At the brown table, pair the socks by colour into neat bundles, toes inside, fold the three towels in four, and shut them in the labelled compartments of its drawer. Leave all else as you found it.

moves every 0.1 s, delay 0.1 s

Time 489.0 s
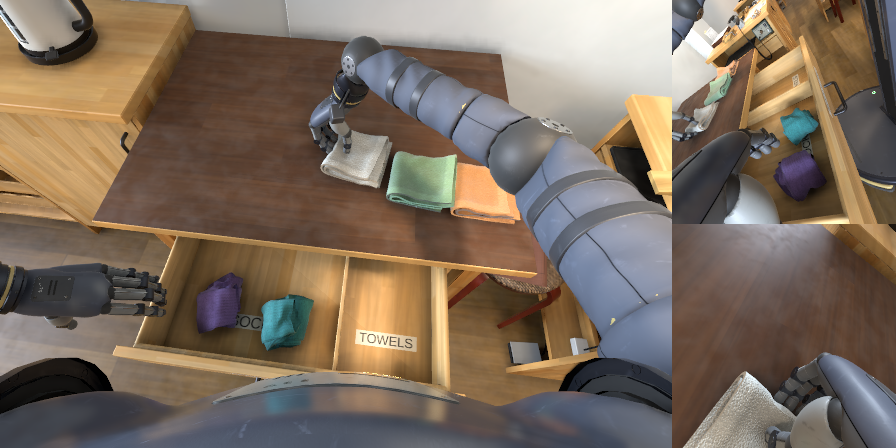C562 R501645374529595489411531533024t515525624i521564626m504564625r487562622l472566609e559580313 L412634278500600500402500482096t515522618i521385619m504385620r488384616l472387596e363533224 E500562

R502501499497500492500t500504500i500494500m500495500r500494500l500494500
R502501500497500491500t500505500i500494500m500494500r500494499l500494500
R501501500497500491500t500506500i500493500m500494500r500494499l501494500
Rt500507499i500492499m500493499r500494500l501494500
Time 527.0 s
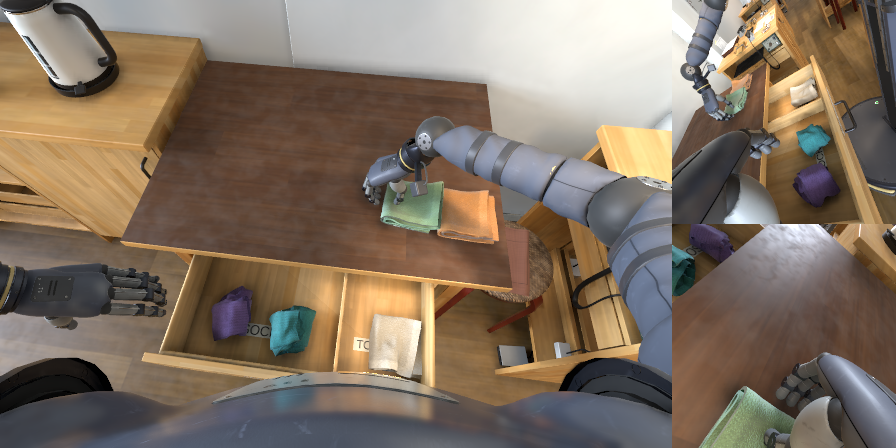C562 R530669354521598494405522523034t515523624i521571625m504571625r488572622l472574610e593590298 L412634278500600500402500482096t515522618i521385619m504385620r488384616l472387596e363533224 E500562

hold
R501501499500500498500t500501500m500499500r500498500l501499500
R502501499499500496500t500504500i500497500m500495500r500495500l501495500
R503500500499500495500t500504500
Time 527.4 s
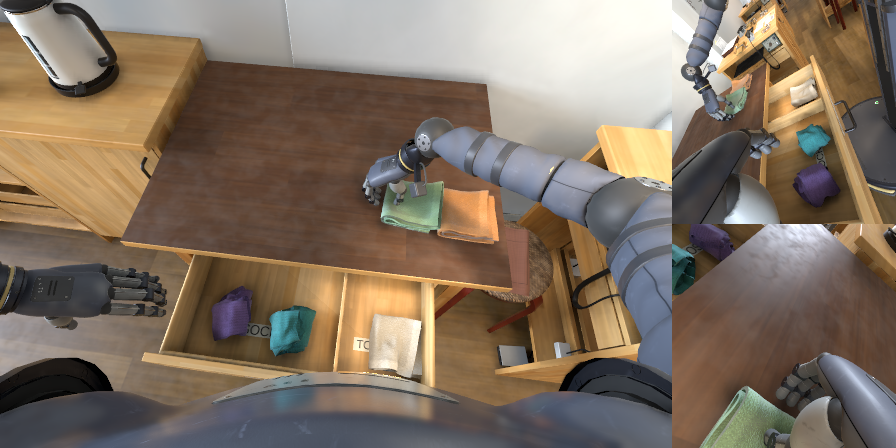C562 R530670354522597494405523523033t515523624i521571625m504571625r488571622l472573610e592590299 L412634278500600500402500482096t515522618i521385619m504385620r488384616l472387596e363533224 E500562

R503500500499500495500t500504500i500497500m500495500r500495500l500495500
R501501500499500495500t500503500i500497500m500495500r500495500l500495500
R500501500499500495500t500503500m500495500r500495500l500495500
R500501500499500495500i500497500m500495500r500495500l500494500
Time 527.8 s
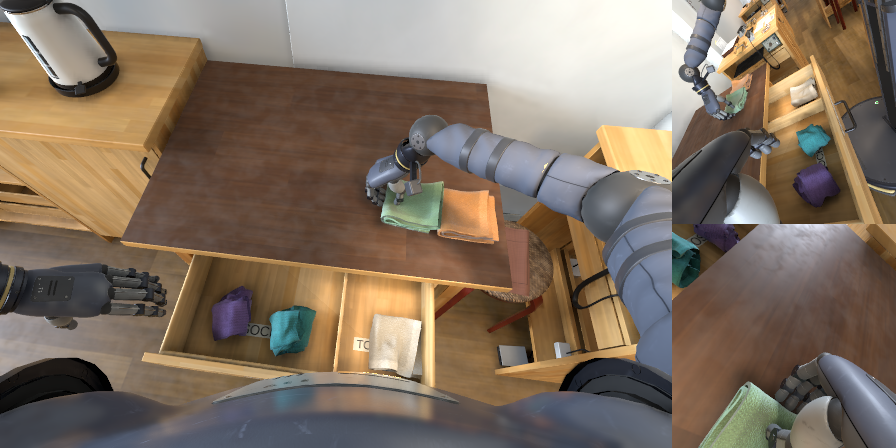C562 R532670354530595493407531522023t515528624i521567625m504565625r488565622l473567610e590589301 L412634278500600500402500482096t515522618i521385619m504385620r488384616l472387596e363533224 E500562

R500502500498500494500t500503500i500497500m500495500r500495500l500494500
R499503500498500493500t500504501i500497501m500495500r500495500l500494500
R499503500498500492500t500504500i500497500m500494499r500495500l500494500
R500503500498500493500t500506499i500496500m500494499r500495500l500494500
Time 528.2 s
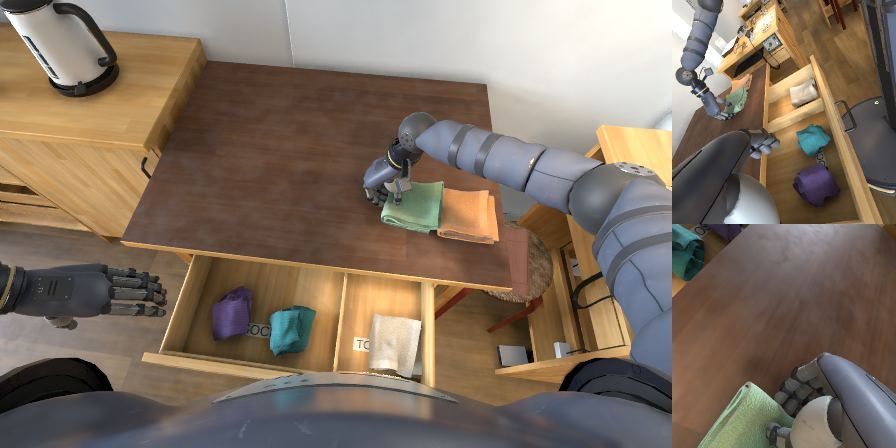C562 R531670354538592490411539522018t515529625i521563625m504560626r488558622l473559610e586588303 L412634278500600500402500482096t515522618i521385619m504385620r488384616l472387596e363533224 E500562

R502503499499500495500t500508499i500496500m500494499r500495500l500494499
Rt499503499i500497500m500494499r500495500l500494499
Ri500496500m500493499r500494500
Ri500495500m501493499r500494500
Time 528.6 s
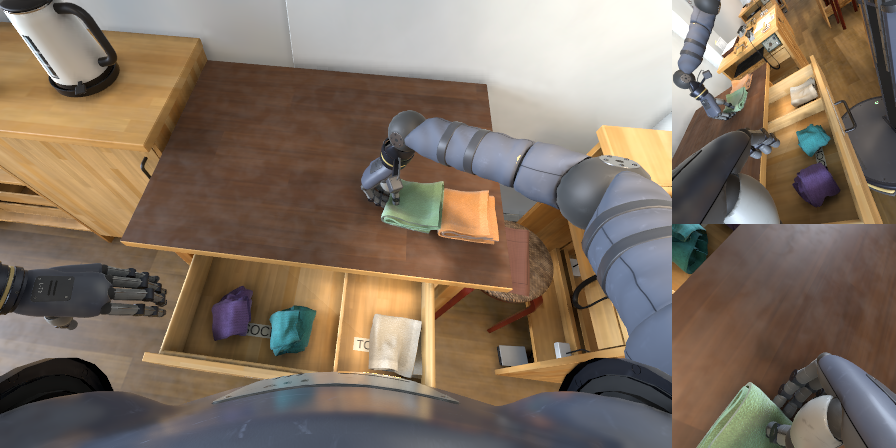C562 R532670354545589489414546521013t516530625i521559625m503556626r488552622l472551609e583588305 L412634278500600500402500482096t515522618i521385619m504385620r488384616l472387596e363533224 E500562

R501502500t500504499m501492499l500499500
Ri500495500
Ri500494500m500496498
Ri500494499
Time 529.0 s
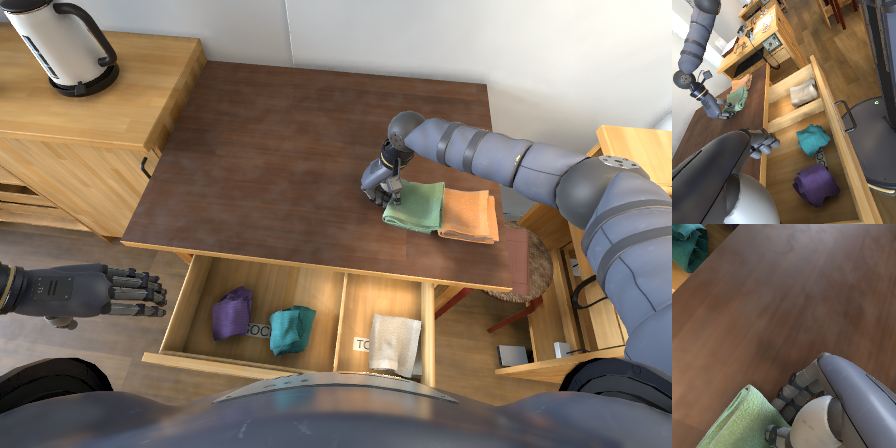C562 R532670354545589489414546521012t516526625i521555626m504552627r487547622l472549609e583588305 L412634278500600500402500482096t515522618i521385619m504385620r488384616l472387596e363533224 E500562

Ri500493498
Rt500516496i499493497m501494497
Rt502528491i499488495m501491496
Rt503539484i498483492m501488494
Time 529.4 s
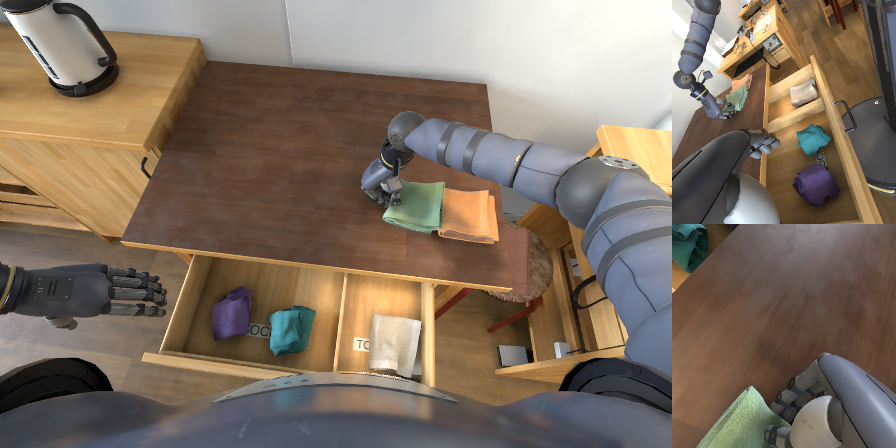C562 R532671354545589489414546521008t516527625i521550625m504550626r487547622l472549609e583588305 L412634278500600500402500482096t515522618i521385619m504385620r488384616l472387596e363533224 E500562

Rt503538484
hold
Rt503534484i497482491m501487493
Rt503535484i497481491
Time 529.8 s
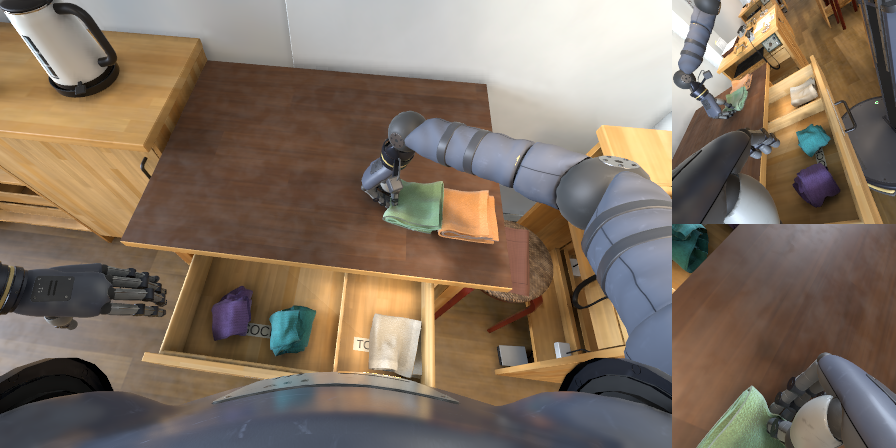C562 R532670354545589489414546521002t517534624i522550625m504551627r487547622l472549609e583588305 L412634278500600500402500482096t515522618i521385619m504385620r488384616l472387596e363533224 E500562

R500499500500500499500
R501497500
R501495500
R501493500499500499500
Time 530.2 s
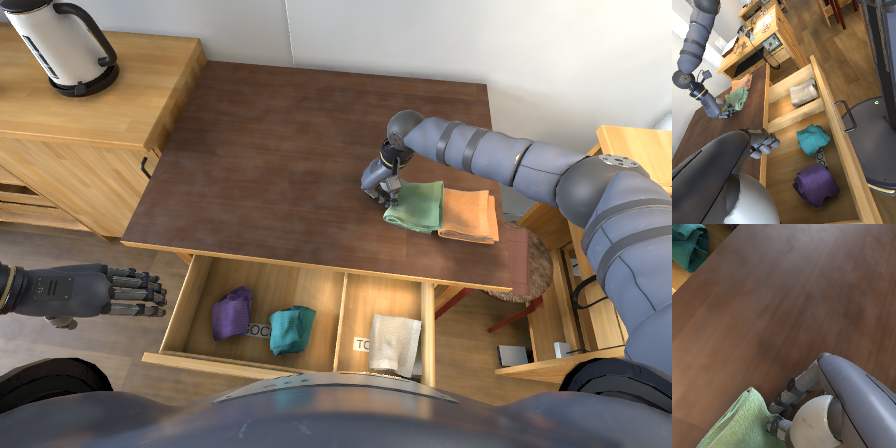C562 R532670354546588489414547521002t518534624i522550625m509551628r487547622l472549609e583587305 L412634278500600500402500482096t515522618i521385619m504385620r488384616l472387596e363533224 E500562

R500492500
R500491500500500499500
R500492500500500499500
R500493500
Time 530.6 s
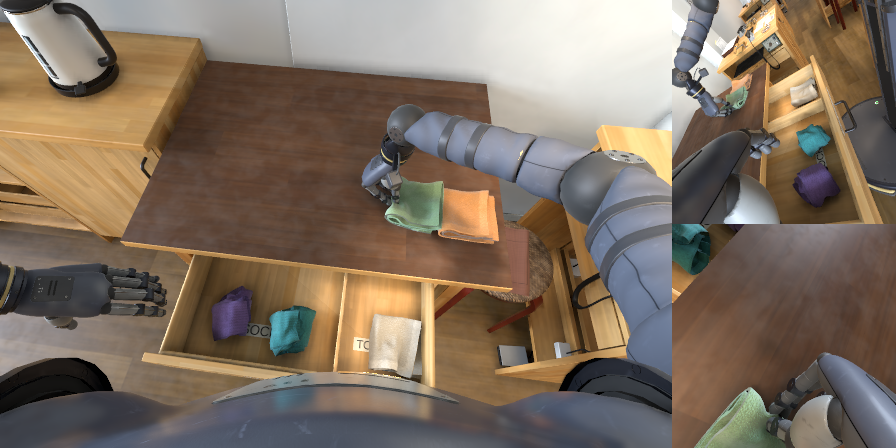C562 R532666354547587488415549521001t518534624i522550625m509551628r487547622l472549609e584586305 L412634278500600500402500482096t515522618i521385619m504385620r488384616l472387596e363533224 E500562

R500495500500500499500
R500497500
hold
R500499500
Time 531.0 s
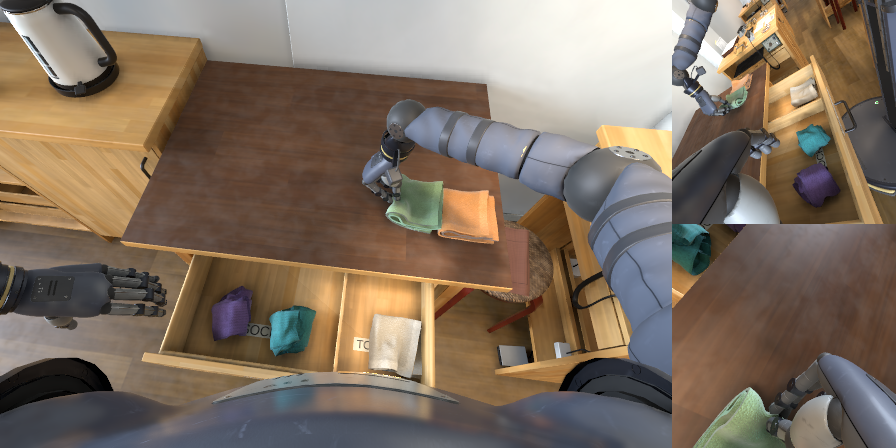C562 R532664354548587488416550521001t518534624i522550625m509551628r487547622l472549609e584585306 L412634278500600500402500482096t515522618i521385619m504385620r488384616l472387596e363533224 E500562

hold
hold
R500502500
R500504500500500501500
R500507500500499502500
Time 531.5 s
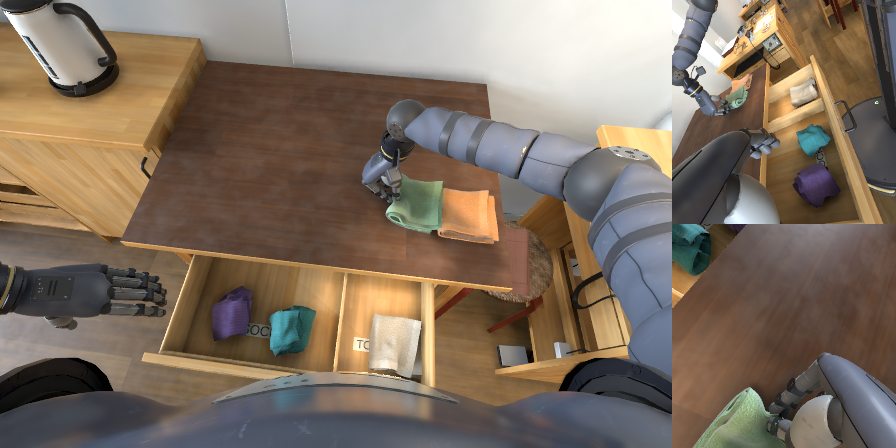C562 R532665354548587488416550521001t518534624i522550625m509551628r487547622l472549609e584585306 L412634278500600500402500482096t515522618i521385619m504385620r488384616l472387596e363533224 E500562

R500508500500500502500e500501499
R499508499501500502500
R499507500501500502500
R500506500500500502500
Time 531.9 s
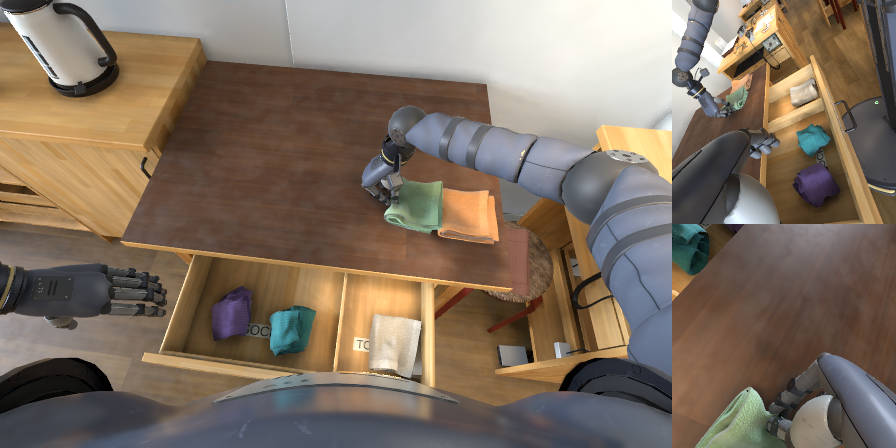C562 R532668354545588489414547521001t518534624i522550625m509551628r487547622l472549609e584586305 L412634278500600500402500482096t515522618i521385619m504385620r488384616l472387596e363533224 E500562

R500504500
hold
hold
hold
R501500499500500501500t501530487i497485493m496488493r500503500l500502501
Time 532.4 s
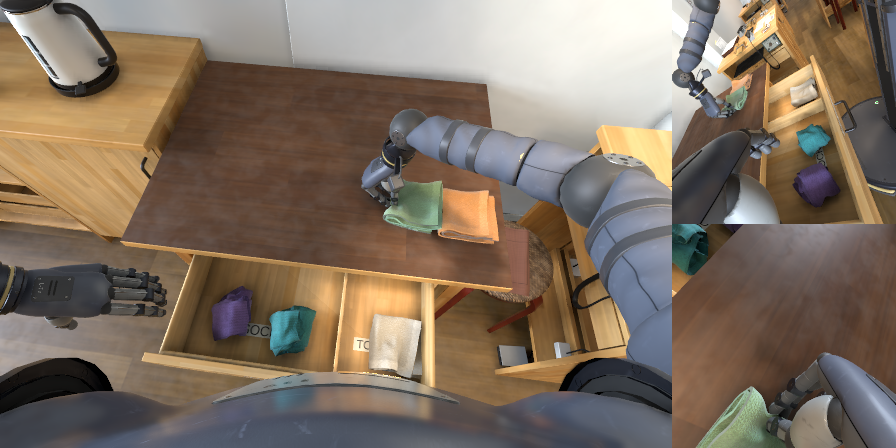C562 R532669354544589489413546521001t518534624i522550625m509551628r487547622l472549609e584587305 L412634278500600500402500482096t515522618i521385619m504385620r488384616l472387596e363533224 E500562

R501500500501500503500t499512495i499501499m496502497r499514502l497511502
R501499500501500504500t498491500i499519501m497520499r499523502l499522501
R501498500501500505500t499481501i497525501m500523500r499528501l500522500
R500497500502500505500t499478501i498523499m500517498r501517498
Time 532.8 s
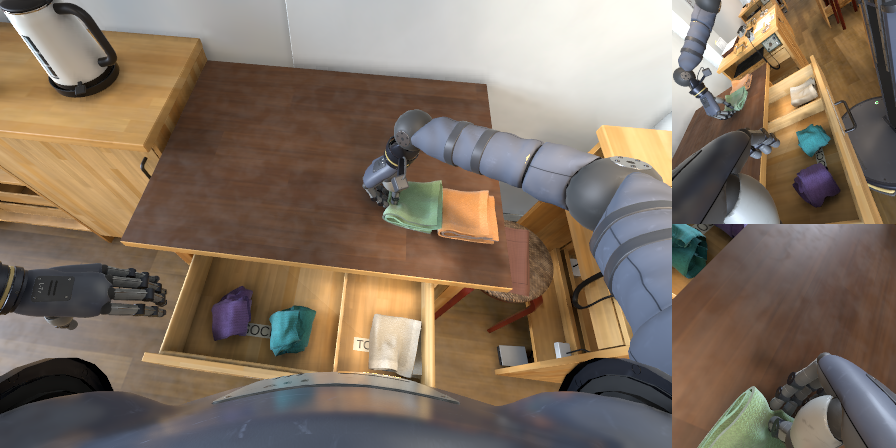C562 R532669354540591490411541521015t516532624i523561626m504564627r486565624l470565611e586587304 L412634278500600500402500482096t515522618i521385619m504385620r488384616l472387596e363533224 E500562

R500498500501500505500t499486500i498512499m500510498r501507498l501509499
R501498500501500505500t500496500i499504499m500504499r501502498l502506499
R501497500501500505500t500501500l501504499
R500497500501500505500
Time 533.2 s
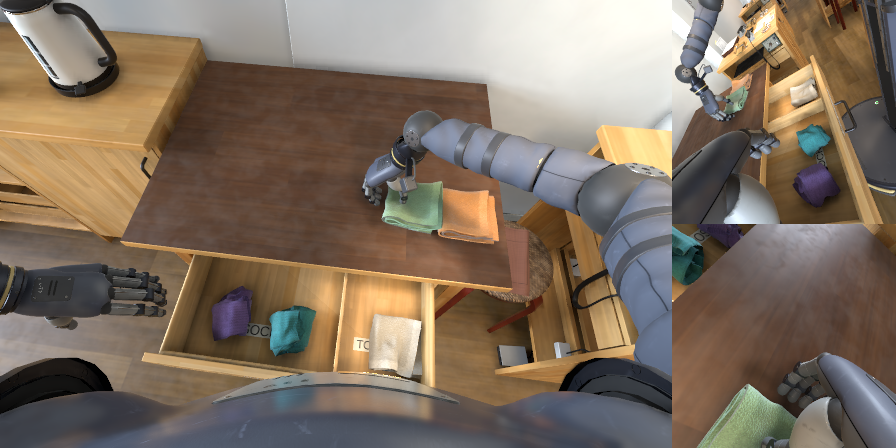C562 R532668354533594492409534522047t515515624i521577625m504577625r487577622l472578609e589588302 L412634278500600500402500482096t515522618i521385619m504385620r488384616l472387596e363533224 E500562

R501498500501500505500
R501498500501500505500
R500498500501500504500
R500499499501500503500
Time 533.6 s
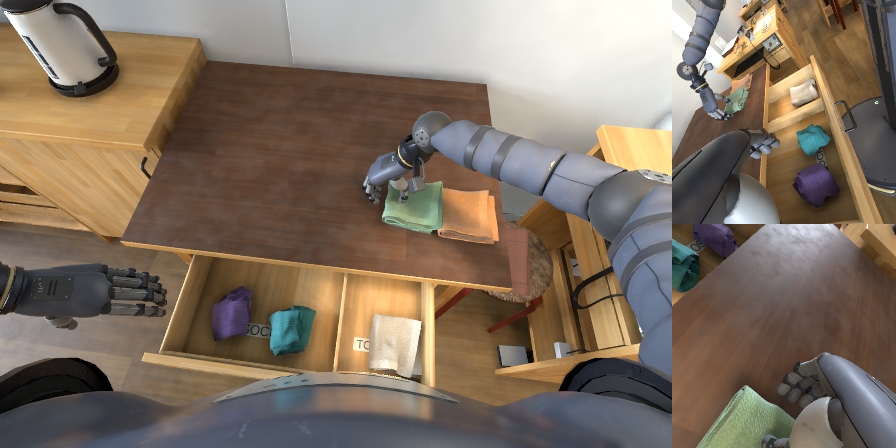C562 R531667354526596493406527522046t515517624i521577625m504577625r488578621l472579609e592588300 L412634278500600500402500482096t515522618i521385619m504385620r488384616l472387596e363533224 E500562

hold
R500500500500500501500
hold
hold
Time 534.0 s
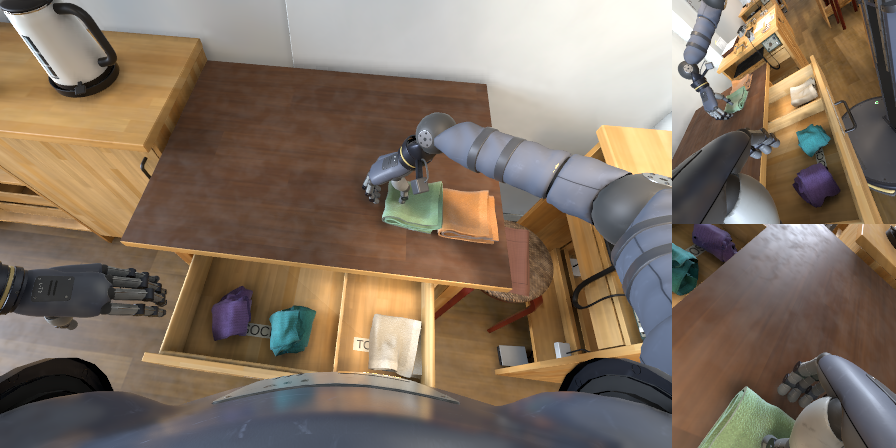C562 R531667354523597494406524522046t515517624i521577625m504577625r488578621l472579609e593589299 L412634278500600500402500482096t515522618i521385619m504385620r488384616l472387596e363533224 E500562

R501501500501500501500
R502503500501500502500
R502504499500500503500
R502505499500500503500
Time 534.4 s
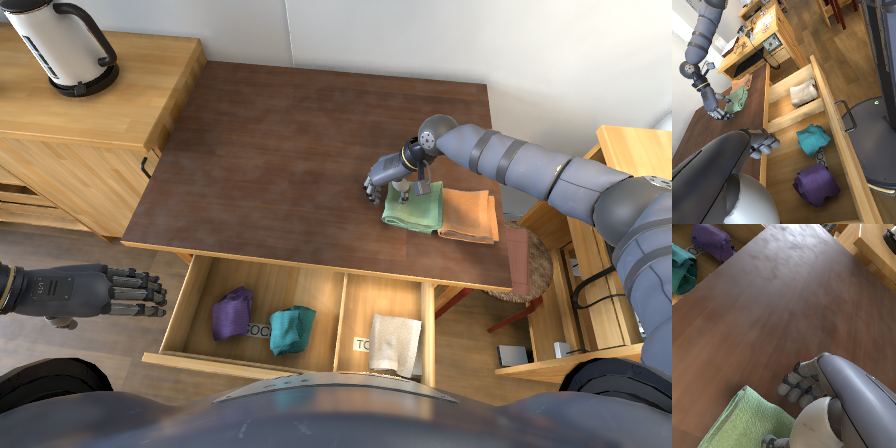C562 R532668354521598495405522523046t515517624i521577625m504577625r488578621l472579609e594589298 L412634278500600500402500482096t515522618i521385619m504385620r488384616l472387596e363533224 E500562

R502505500501500502500
R501504500501500502500
hold
hold
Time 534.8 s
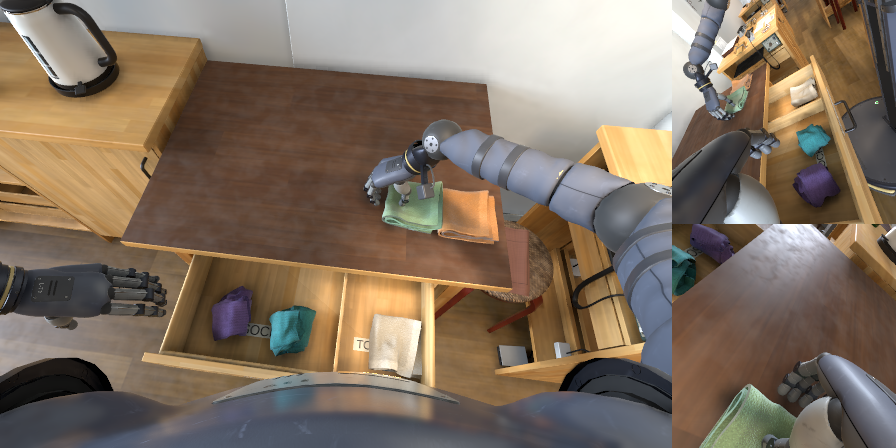C562 R532670354518598496404518523045t515517624i521577625m504577625r488578621l472579609e595591297 L412634278500600500402500482096t515522618i521385619m504385620r488384616l472387596e363533224 E500562

R501500500
hold
Rt500504500i500496500m500496500r500496500l500495500
R501500499500500499500t500505500m500495500r500495500l500494500
R502500499499500498500i500496500m500495500r500495500l500494500
R502501500499500498500t500504500i500496500m500495500r500495500l500494500
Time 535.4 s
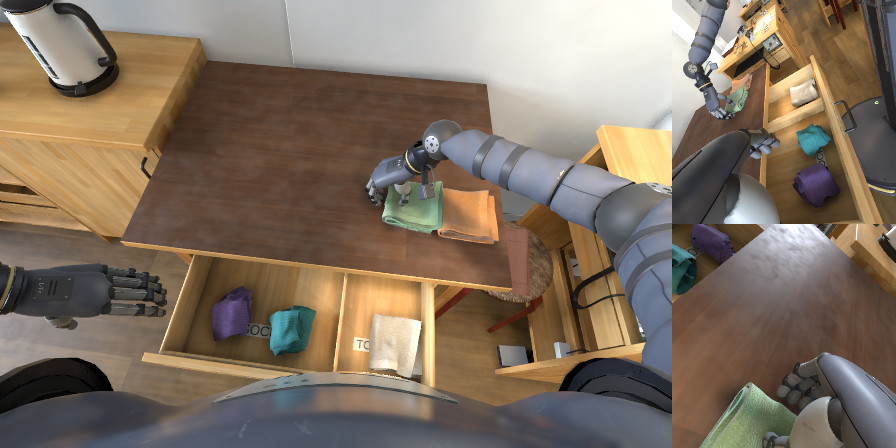C562 R532669354519598495405520523039t515520624i521574625m504573625r488574621l472574609e595591297 L412634278500600500402500482096t515522618i521385619m504385620r488384616l472387596e363533224 E500562

R502501500500500497500t500504500i500496500m500495500r500495500l500494500
R503500499500500497500t500504500i500496500m500495500r500496500l500495500
R503500499499500497500t500504500i500496500m500495500r500496500l500495500
R503501500499500496500t500504500i500496500m500495500r500496500l500495500
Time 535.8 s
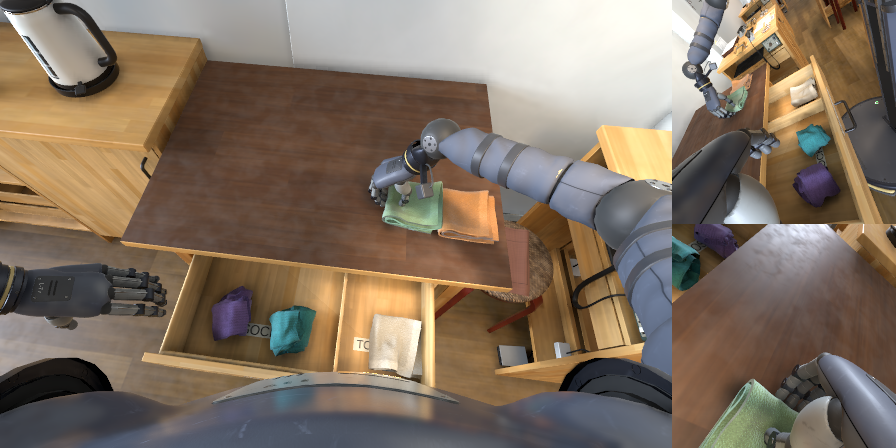C562 R534669353523597494406524523028t515524624i521569625m504567625r488568621l472567609e595590297 L412634278500600500402500482096t515522618i521385619m504385620r488384616l472387596e363533224 E500562

R502501500499500495500t500504500i500496500m500495500r500496500l501495500
R501501499499500495500t500504500i500496500m500495500r500496500l501495500
R500501499498500495500t500505500i500496500m500495500r500496500l500495500
R500502500498500494500t500505500i500495500m500495500r500496500l500495500
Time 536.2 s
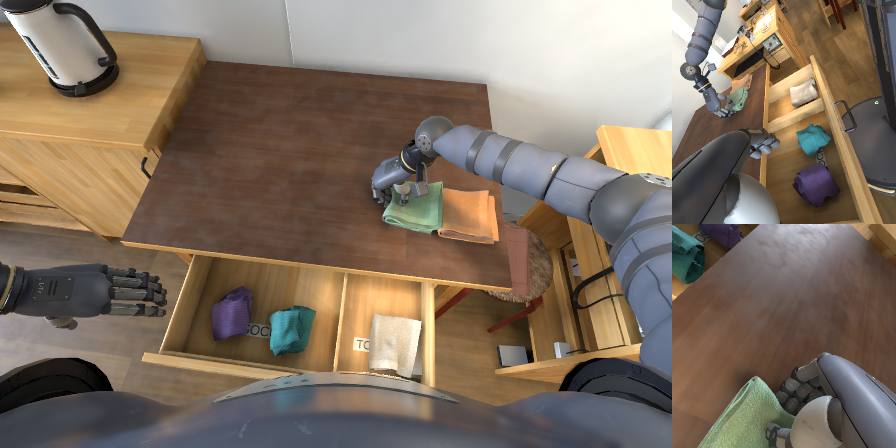C562 R535670353530595493408531522019t515528624i521564625m504561625r488563621l473561609e593589299 L412634278500600500402500482096t515522618i521385619m504385620r488384616l472387596e363533224 E500562

R500502500499500493500t500506500i500495500m500495500r500496500l500495500
R499502500498500493500t500506500i500495500m500494500r500496500l500495500
R499503500498500492500t500507500i500494500m500494500r500495500l500495500
R500502500499500493500t500509499i500494500m500494500r500495500l500495500
